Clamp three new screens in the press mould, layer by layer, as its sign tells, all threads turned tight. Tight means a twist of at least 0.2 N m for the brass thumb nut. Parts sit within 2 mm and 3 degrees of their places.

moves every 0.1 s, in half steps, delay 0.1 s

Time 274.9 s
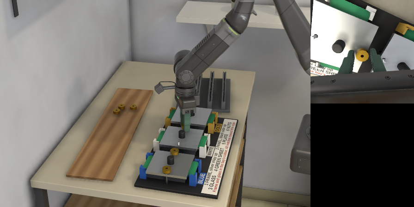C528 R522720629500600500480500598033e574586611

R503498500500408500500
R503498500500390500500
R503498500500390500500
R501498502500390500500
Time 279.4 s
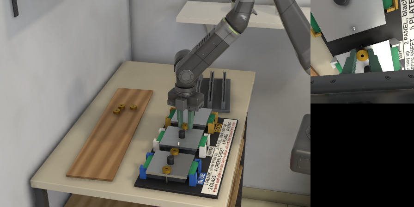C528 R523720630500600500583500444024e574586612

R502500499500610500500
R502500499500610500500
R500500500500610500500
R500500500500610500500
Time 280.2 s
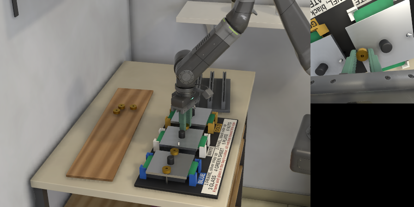C528 R523720629500600500437500422024e574586611

R501500502500610500500
R501500502500610500500
R501500502500610500500
R501500502500610500500
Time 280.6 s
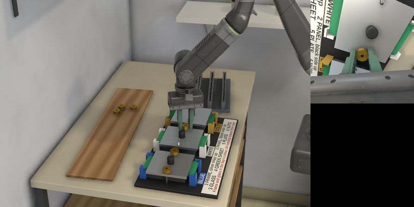C528 R523720629500600500400500494024e574586611

R501500502500610500500
R501500502500610500500
R503500500500610500500
R503500500500610500500
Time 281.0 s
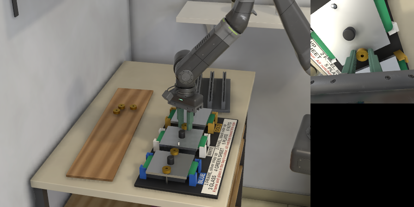C528 R522720629500600500428500570024e574586612

R503500500500604500510
R503500500500566500500
hold
hold
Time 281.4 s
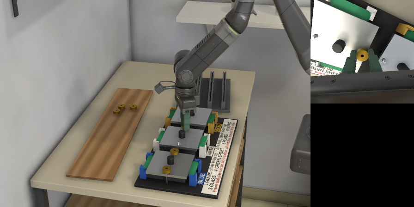C528 R522720629500600500480500598024e574586612

R503500500500500500500
hold
hold
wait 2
R503498500500454500500
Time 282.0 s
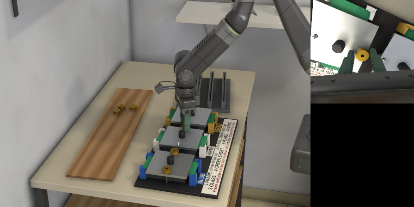C528 R523720629500600500481500598034e574586612

R503498500500408500500
R501498502500392500500
R501498502500390500500
R503498500500390500500
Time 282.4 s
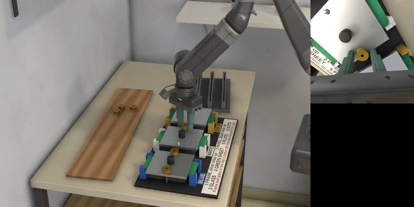C528 R523720630500600500425500567034e574586612

R502498499500390500500
R502498499500390500500
R501500502500390500500
R501500502500390500500
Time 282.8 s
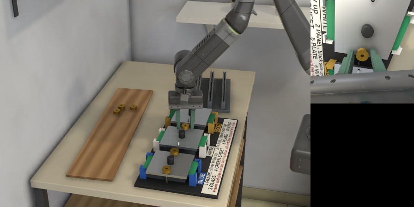C528 R523720629500600500401500490034e574586611

R503498500500390500500
R503498500500390500500
R503498500500390500500
R500500500500390500500
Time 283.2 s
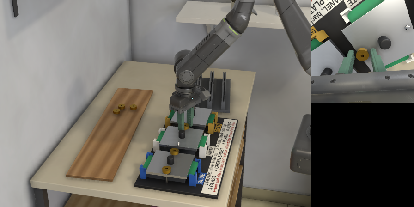C528 R523720629500600500441500419034e574586611

R500500500500390500500
R503498500500390500500
R503498500500390500500
R503498500500390500500
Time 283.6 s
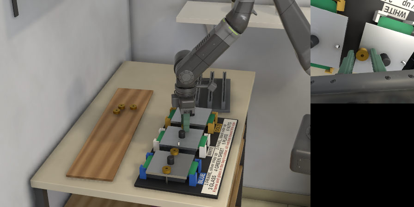C528 R523720629500600500520500402034e574586611

R503500500500390500500
R503498500500390500500
R503498500500390500500
R500498500500390500500
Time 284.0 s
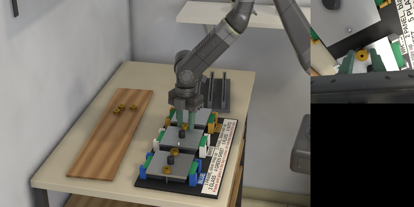C528 R523720629500600500586500449034e574586612

R500498500500390500500
R503500500500390500500
R503500500500390500500
R503498500500390500500
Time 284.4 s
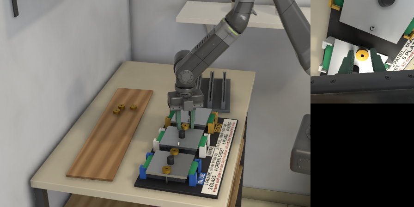C528 R523720629500600500596500529034e574586612

R503498500500390500500
R503498500500390500500
R500498500498398501466
R500498500498436501500
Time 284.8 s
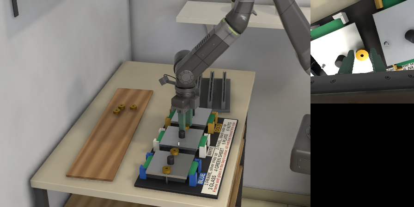C528 R523720629501600500544500590034e574586611

hold
hold
R503498500500500500500
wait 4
R503500500500546500500
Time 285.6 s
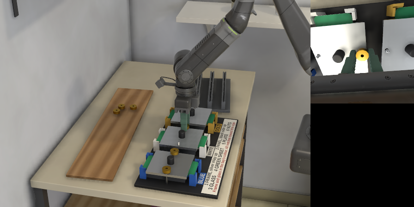C528 R522720629500600500526500597026e574586612

R503500500500592500500
R503500500500610500500
R503500500500610500500
R503500500500610500500
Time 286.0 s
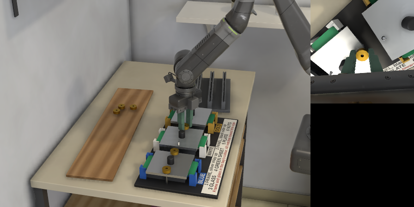C528 R523720629500600500579500561026e574586612

R503500500500610500500
R503500500500610500500
R502500499500610500500
R502500499500610500500
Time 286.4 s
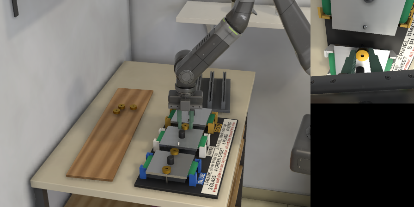C528 R523720630500600500598500482026e574586612

R502500499500610500500
R502500499500610500500
R502500499500610500500
R502500499500610500500
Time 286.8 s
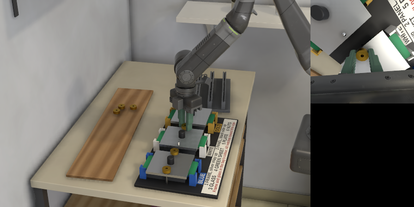C528 R523720629500600500553500415026e574586612

R500500500500610500500
R501500502500612500500
R501500502500612500500
R501500502500610500500
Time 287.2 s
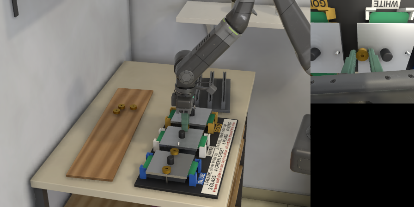C528 R523720629500600500473500404026e574586611

R501500502500610500500
R501500502500610500500
R501500502500610500500
R501500502500610500500
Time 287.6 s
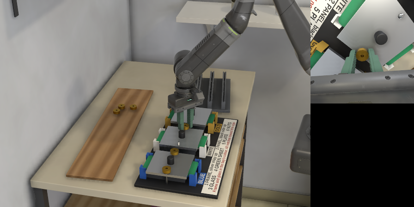C528 R523720629500600500411500455026e574586611

R501500502500610500500
R501500502500610500500
R501500502500610500500
R503500500500610500500
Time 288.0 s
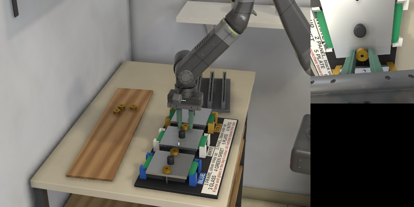C528 R523720629500600500407500536026e574586612

R503500500500610500500
R503500500500610500500
R503500500500604500510
R503500500500566500508
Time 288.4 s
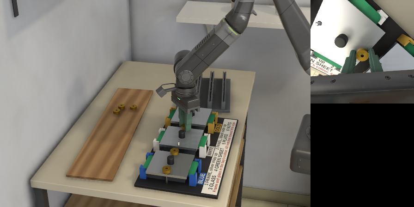C528 R522720629500600500463500593026e574586612

R503498500500524500500
hold
hold
hold
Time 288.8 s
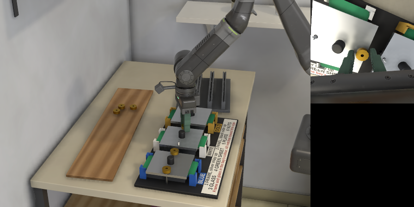C528 R523720629500600500482500598034e574586612

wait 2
R501500502500454500500
R501500502500408500500
R503498500500394500500
R503498500500392500500
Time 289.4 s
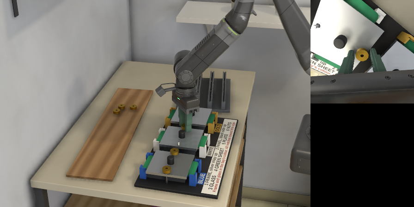C528 R523720630500600500450500587034e574586612

R503498500500392500500
R502500499500392500500
R502498499500392500500
R501498502500392500500
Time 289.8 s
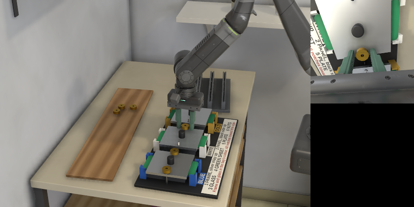C528 R523720629500600500403500523034e574586611

R501498502500392500500
R503500500500392500500
R502500499500390500500
R502498499500390500500
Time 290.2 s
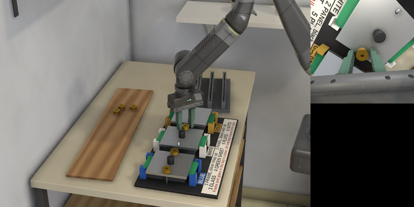C528 R523720629500600500416500445034e574586611

R501498502500392500500
R501498502500392500500
R503498500500392500500
R503498500500392500500
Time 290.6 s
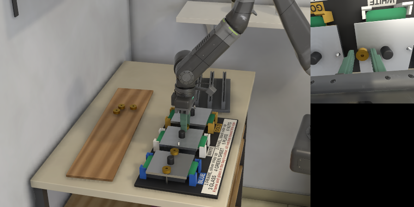C528 R523720629500600500484500401034e574586611

R503500500500392500500
R500500500500392500500
R502498499500392500500
R503498500500392500500
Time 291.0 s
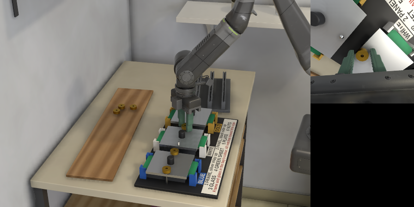C528 R522720629500600500561500421034e574586611

R503498500500392500500
R501500502500392500500
R503498500500390500500
R503498500500392500500
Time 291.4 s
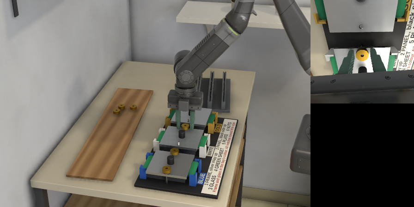C528 R523720629500600500600500490034e574586612

R503498500500392500500
R500500500500392500500
R500500500500392500500
R503498500500398500466
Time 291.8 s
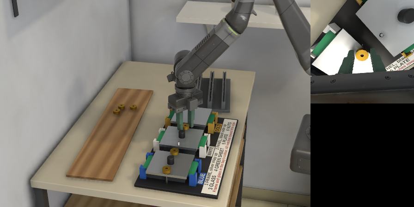C528 R523720629500600500575500566034e574586611

R503498500498436501500
R503498500
hold
hold
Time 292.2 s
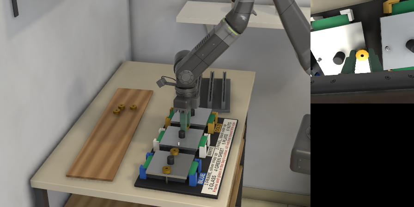C528 R523720629500600500535500594025e574586612

hold
hold
R503498500500546500500
R503498500500592500500
R503498500500606500500
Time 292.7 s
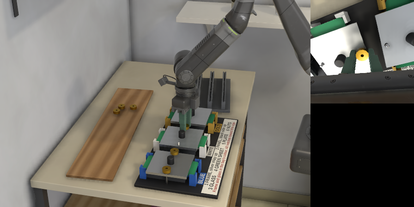C528 R523720629500600500557500582025e574586612

R503498500500608500500
R503498500500608500500
R503498500500608500500
R503498500500608500500
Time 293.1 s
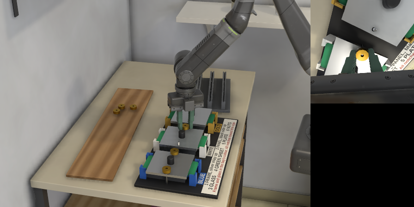C528 R523720629500600500599500516025e574586612

R503498500500608500500
R503498500500608500500
R503498500500608500500
R503498500500608500500
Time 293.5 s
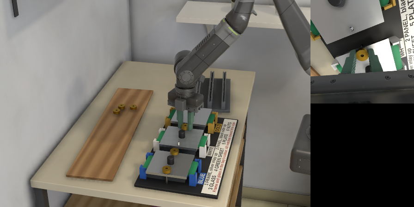C528 R523720629500600500579500439025e574586612

R503498500500610500500
R503498500500610500500
R503498500500608500500
R503498500500608500500
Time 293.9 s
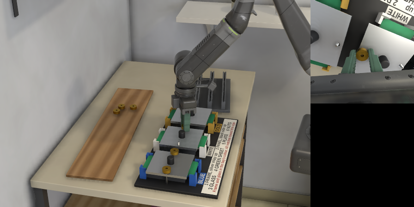C528 R523720629500600500509500400025e574586611

R503498500500608500500
R503498500500608500500
R503498500500608500500
R503498500500608500500
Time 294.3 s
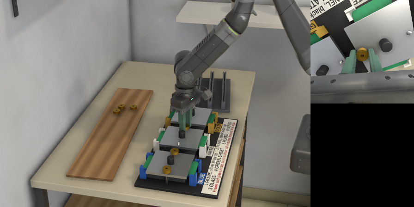C528 R523720629500600500434500425025e574586611

R503498500500608500500
R503498500500608500500
R503498500500608500500
R503498500500610500500
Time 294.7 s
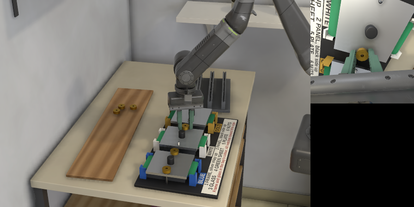C528 R523720629500600500400500497025e574586611

R503498500500610500500
R503498500500608500500
R503498500500608500500
R503498500500608500500
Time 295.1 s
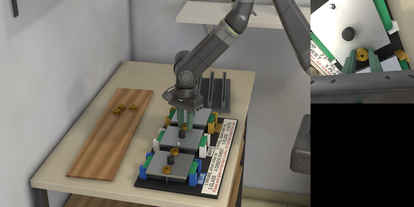C528 R523720629500600500430500571025e574586612

R503498500500600500510
R503498500500564500509
R503498500500524500500
hold
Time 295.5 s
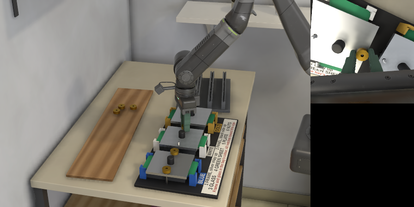C528 R523720629500600500481500598025e574586612

hold
hold
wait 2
R500500500500454500500
R500498500500408500500
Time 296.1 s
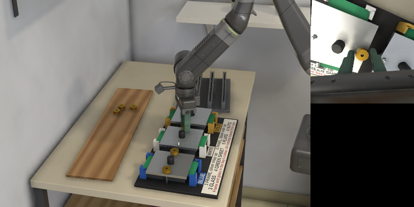C528 R523720629500600500482500598034e574586612

R503498500500392500500
R503498500500390500500
R503498500500390500500
R500498500498390501500
